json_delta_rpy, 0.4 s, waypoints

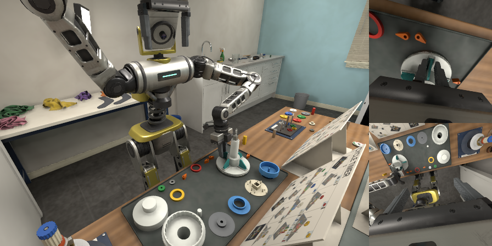R 310 -142 560, 0 0 -100, 0 -100 0, 110. L 297 159 48, 15 0 -99, 1 100 1, 20. Base. Camera 728 -448 578, -69 58 -44, 66 75 -3

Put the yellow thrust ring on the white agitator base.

{"right": {"position": {"x": 0.2, "y": 0.1, "z": 0.2}}, "left": {"position": {"x": 0.1, "y": -0.1, "z": 10.3}, "rotation": {"roll": -0.1, "pitch": 0.0, "yaw": 0.0}}, "base": {"forward": -0.2, "left": 0.0, "turn_left": 0.0}}
